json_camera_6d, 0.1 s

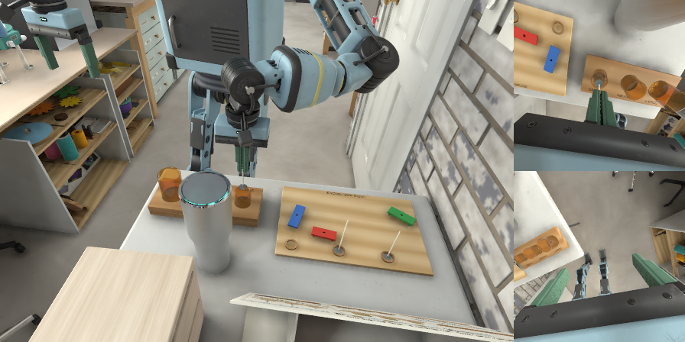R -414 -234 703, -2 76 65, -93 -24 26, 110. L -33 -12 723, -3 76 65, -99 -11 9, 1. Base. Camera 620, 2 -76 -65
{"right": {"position": [-0.414, -0.234, 0.703], "rotation": [-0.354, 0.605, -0.713, -0.935, -0.242, 0.259], "gripper": 0.110}, "left": {"position": [-0.033, -0.012, 0.723], "rotation": [-0.136, 0.638, -0.758, -0.990, -0.108, 0.086], "gripper": 0.001}, "base": [0.000, 0.000, 0.000]}

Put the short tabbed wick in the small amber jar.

{"right": {"position": [-0.414, -0.234, 0.703], "rotation": [-0.355, 0.605, -0.713, -0.935, -0.243, 0.259], "gripper": 0.110}, "left": {"position": [-0.033, 0.003, 0.735], "rotation": [-0.137, 0.638, -0.758, -0.990, -0.109, 0.087], "gripper": 0.000}, "base": [0.000, 0.000, 0.000]}
